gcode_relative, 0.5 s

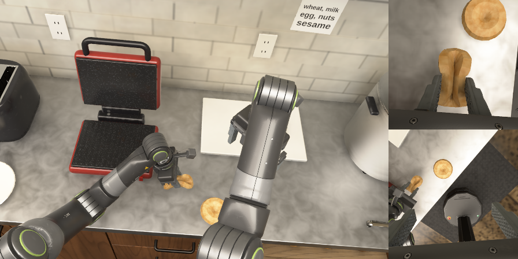R 609 76 466, 0 0 -100, 0 -100 0, 110. L 564 268 109, 24 -21 -95, -70 -71 -2, 33. Camera 197 -105 1137, 43 39 -81, 74 -67 8

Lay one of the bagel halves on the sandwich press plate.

T2 G91 G1 X-2.4 Y6.1 Z3.8 A-0.3 B0.0 C0.0 S32.8
